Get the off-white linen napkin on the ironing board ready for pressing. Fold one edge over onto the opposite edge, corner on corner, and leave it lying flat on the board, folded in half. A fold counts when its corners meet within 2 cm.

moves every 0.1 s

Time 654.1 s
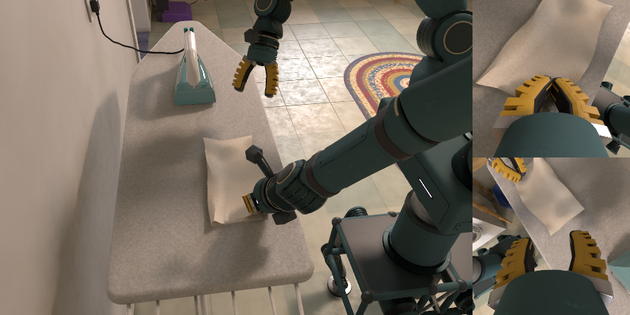C543 R511629450479576439405500531054e577531497 L512654385466577555585500553000e577549339

L500505500
L499503499
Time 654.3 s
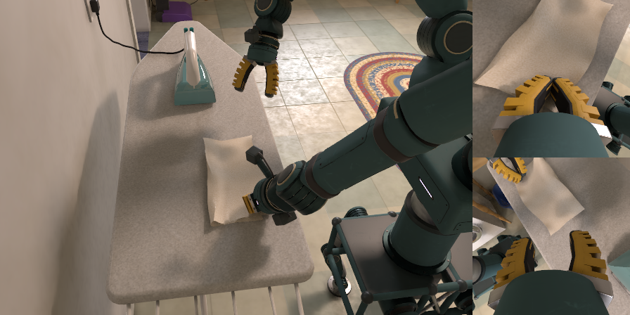C543 R512629450479576439405500531054e577531497 L512654385466577555585500553000e577550338

L497503498
L495503496
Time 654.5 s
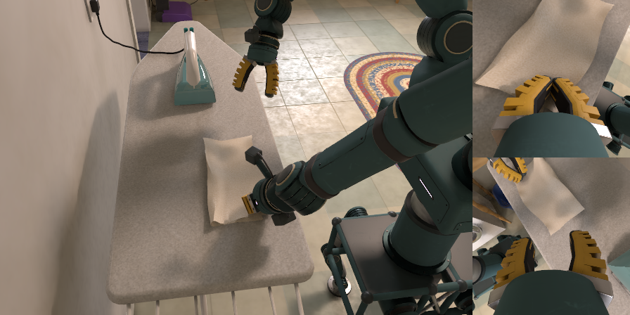C543 R512629450479576439405500531054e577531497 L512654385466577555585500552000e577550338

L493503495
L493503496
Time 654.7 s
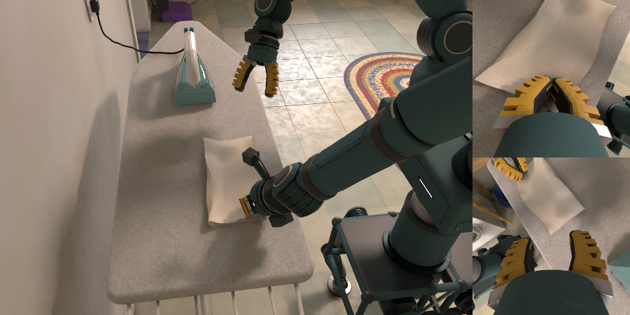C543 R512629450479576439405500531054e577531497 L510654384466577555585500552000e576550339

L495503497
L497501497
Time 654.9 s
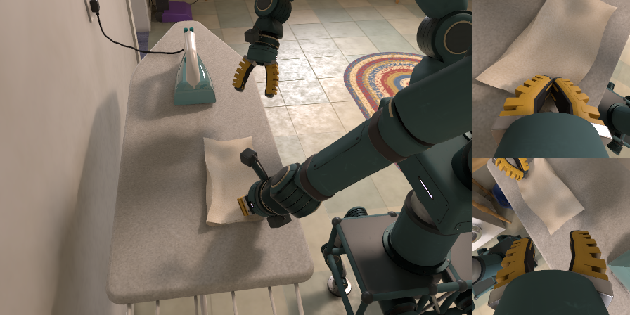C543 R512629450479576439405500531054e577531497 L510654383466577555585500552000e576550339

L498497498
L499489499
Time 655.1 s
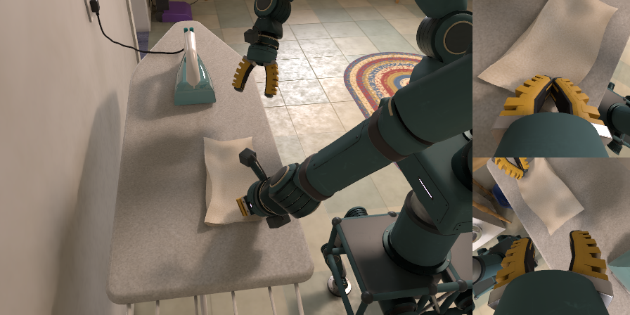C543 R511630450480576439405500531054e577531497 L509653383466577555585500553000e576550339

L501479499500500500540
L506469491500500500540
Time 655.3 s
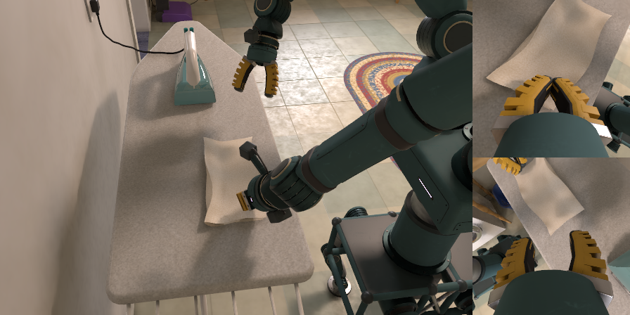C543 R511629450480576439405500531054e577531497 L510648383466577554585500553000e578547341

L511463482500500500540
L516462473500500500540
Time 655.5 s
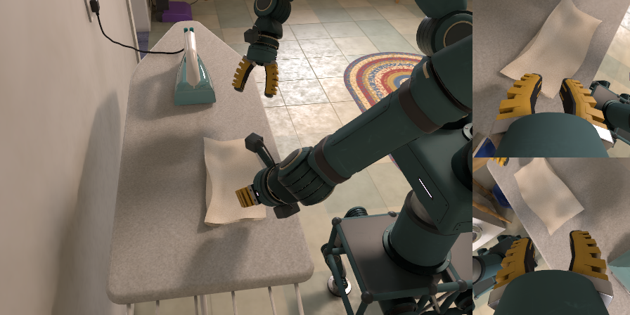C543 R511629450480576439405500531054e577531497 L513639378466577554585500553044e584541342

L518466472501500500521
L515474475
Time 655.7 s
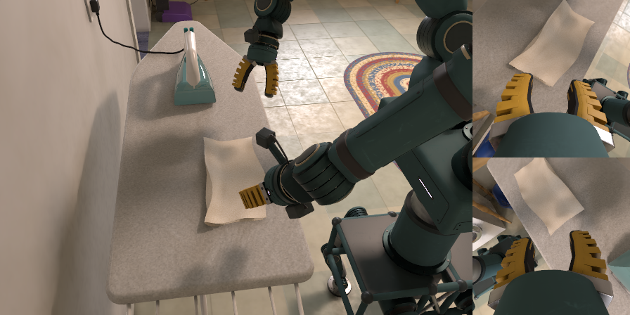C543 R511629450480576439405500531054e577531497 L516633373466576555585500553053e591535341

L511484482
L505493491
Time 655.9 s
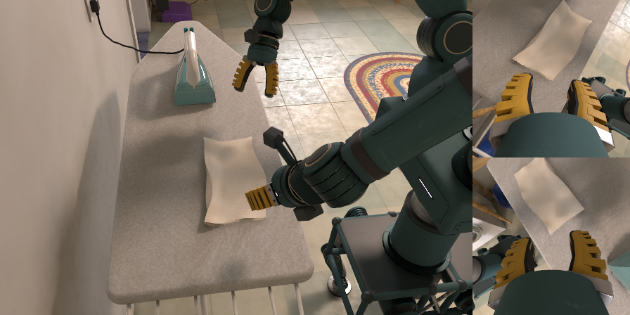C543 R511629450480576439405500531054e577531497 L519629368466576555585500553053e595533341

hold
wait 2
L500499500
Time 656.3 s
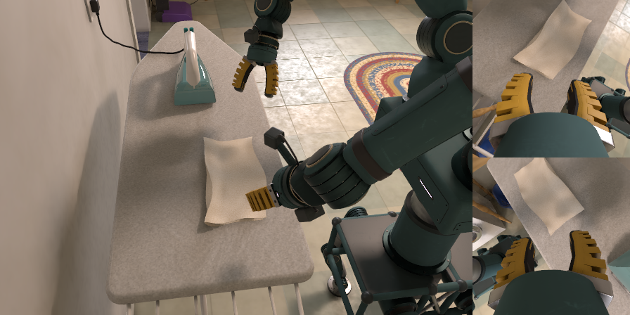C543 R511629450480576439405500531054e577531497 L519629368466576555585500553053e596533341

hold
L500500500
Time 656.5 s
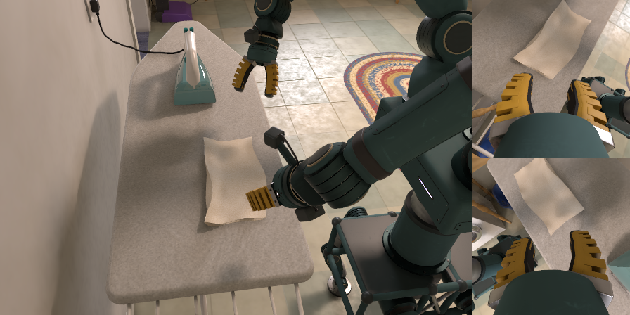C543 R511629450480576439405500531054e577531497 L519629368466576555585500553053e596533341

hold
hold
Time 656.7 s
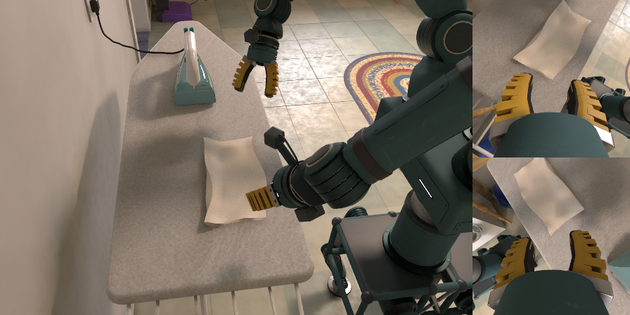C543 R511629450480576439405500531054e577531497 L519629368466576555585500553053e596533341

hold
hold
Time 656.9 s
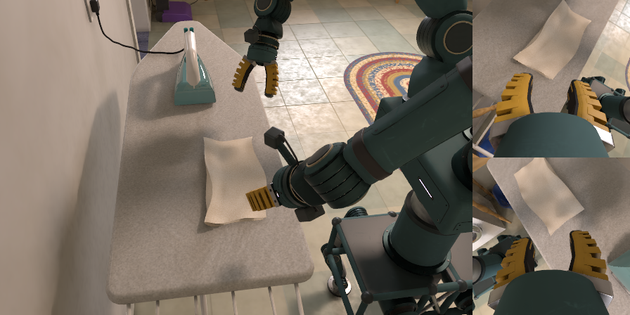C543 R511629450479576439405500531054e577531497 L519629368466576555585500553053e596533341

hold
hold
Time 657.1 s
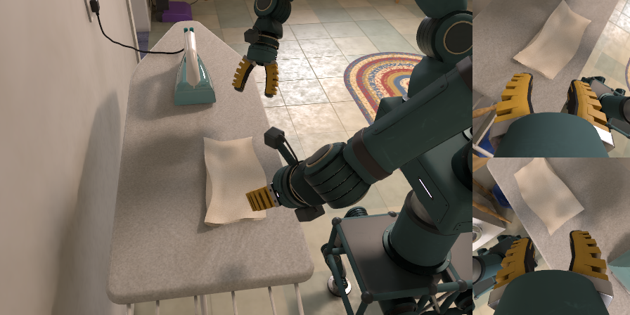C543 R511629450479576439405500531054e577531497 L519629368466576555585500553053e596533341

done
